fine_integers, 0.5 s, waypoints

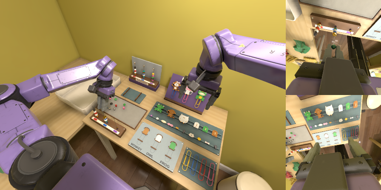R 488 39 286, 0 0 -100, 0 -100 0, 94. L 331 415 151, -42 -1 -91, 2 -100 0, 16. Base. Camera 118 42 654, 57 36 -74, 53 -85 0
48761,3877,28642,-31413,32,-4,9400,33097,41495,15060,30648,331,-6746,1590,0,0,0

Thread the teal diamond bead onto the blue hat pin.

48829,3857,28550,-31415,22,8,9400,31931,41476,14460,30611,293,-6767,1191,-11,-2,2
